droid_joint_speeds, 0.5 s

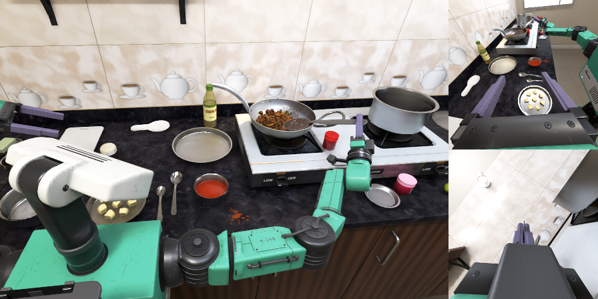R joints 92 94 -99 61 75 30 85, 475 -755 259, 86 -36 37, 15 -52 -84, 1. L joints 83 66 -43 83 -43 88 -45, 424 167 319, 18 -90 -40, -98 -20 0, 80. Torso joints 589. Camera -240 -209 710, 79 -10 -61, -11 -99 2

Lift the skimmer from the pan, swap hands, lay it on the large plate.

[0.04, -0.02, 0.26, -0.12, -0.72, -0.19, 0.50, 1.00, 0.15, -0.22, -0.11, -0.05, -0.07, 0.02, 0.34, 0.11, 0.000]
